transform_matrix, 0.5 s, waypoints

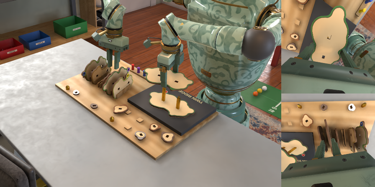R 541 -164 143, 9 6 -99, 33 -94 -3, 22. L 430 46 151, -13 -5 -99, -93 -35 14, 84. Base. Camera 1154 757 755, -53 -64 -56, -78 62 3
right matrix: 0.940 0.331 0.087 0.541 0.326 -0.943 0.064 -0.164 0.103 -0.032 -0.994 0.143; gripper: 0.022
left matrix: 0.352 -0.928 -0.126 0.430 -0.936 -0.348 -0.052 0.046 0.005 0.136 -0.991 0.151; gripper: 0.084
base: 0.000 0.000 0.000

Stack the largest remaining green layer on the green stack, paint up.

right matrix: 0.933 0.346 0.097 0.543 0.344 -0.938 0.035 -0.163 0.103 0.000 -0.995 0.127
left matrix: 0.168 -0.984 -0.061 0.426 -0.984 -0.171 0.047 0.067 -0.057 0.052 -0.997 0.124; gripper: 0.075
